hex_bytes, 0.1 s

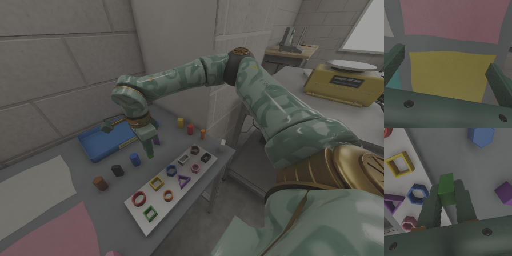R -156 349 306, 0 100 -1, -65 1 76, 18. L -442 279 -58, 1 100 -1, 61 -1 -79, 110. Base. Camera 459, 0 63 77, 100 0 0

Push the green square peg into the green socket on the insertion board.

84F77C7AF8057F87D6FFC800800800800800800000800800800
